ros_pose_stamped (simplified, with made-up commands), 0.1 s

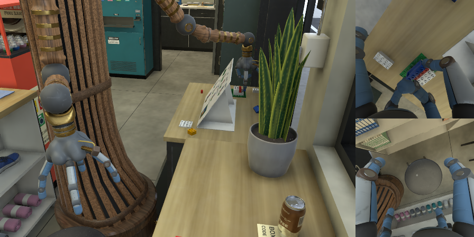R 444 -499 899, 12 0 -99, -70 -71 -8, 195, tips 0 -110 179, 109 0 179, 0 109 179, -109 0 179. L 514 802 837, 5 1 -100, 34 -94 1, 60, tips 0 40 180, 140 0 161, -1 -39 179, 26 0 113. Base. Camera 1065 -957 1487, -46 77 -45, 86 52 0
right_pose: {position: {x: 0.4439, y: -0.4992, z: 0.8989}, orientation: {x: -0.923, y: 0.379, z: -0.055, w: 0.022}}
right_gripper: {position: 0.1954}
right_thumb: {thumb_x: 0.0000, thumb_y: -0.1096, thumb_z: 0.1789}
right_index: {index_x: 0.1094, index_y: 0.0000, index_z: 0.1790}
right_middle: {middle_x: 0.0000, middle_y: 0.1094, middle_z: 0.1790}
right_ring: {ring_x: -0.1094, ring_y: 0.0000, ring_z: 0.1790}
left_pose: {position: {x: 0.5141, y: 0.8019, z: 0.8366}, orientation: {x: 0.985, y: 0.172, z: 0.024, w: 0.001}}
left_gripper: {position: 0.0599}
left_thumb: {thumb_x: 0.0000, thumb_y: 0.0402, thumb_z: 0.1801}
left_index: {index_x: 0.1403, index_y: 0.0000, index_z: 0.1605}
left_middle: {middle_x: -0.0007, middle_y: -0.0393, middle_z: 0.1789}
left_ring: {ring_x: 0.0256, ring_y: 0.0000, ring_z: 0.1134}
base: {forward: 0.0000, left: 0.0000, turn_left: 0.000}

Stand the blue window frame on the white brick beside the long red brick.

right_pose: {position: {x: 0.4443, y: -0.4991, z: 0.8988}, orientation: {x: -0.923, y: 0.379, z: -0.054, w: 0.022}}
left_pose: {position: {x: 0.5099, y: 0.8059, z: 0.8319}, orientation: {x: 0.984, y: 0.177, z: 0.023, w: -0.001}}
left_gripper: {position: 0.0452}
left_thumb: {thumb_x: 0.0000, thumb_y: 0.0367, thumb_z: 0.1791}
left_index: {index_x: 0.1406, index_y: 0.0000, index_z: 0.1606}
left_middle: {middle_x: -0.0011, middle_y: -0.0345, middle_z: 0.1774}
left_ring: {ring_x: 0.0256, ring_y: 0.0000, ring_z: 0.1133}
